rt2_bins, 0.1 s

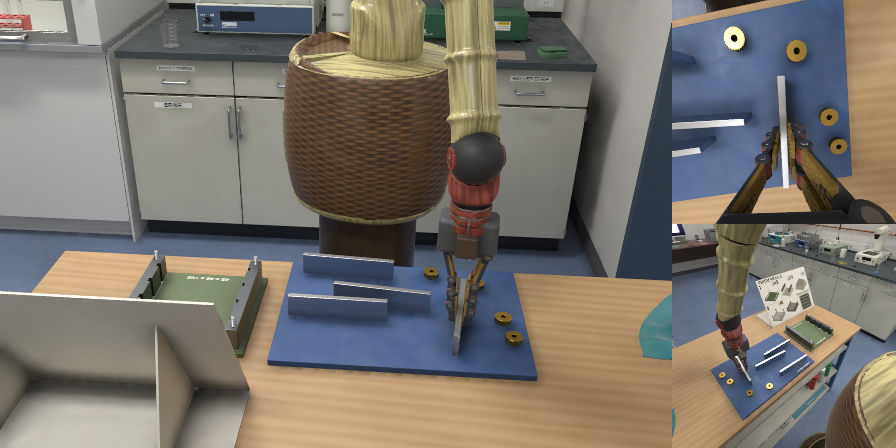R 303 -523 43, 0 1 -100, 100 9 0, 10. Base. Camera 407 -1542 749, -27 84 -48, 95 30 0

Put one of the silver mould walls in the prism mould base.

0 128 128 134 128 128 128 255 128 128 128
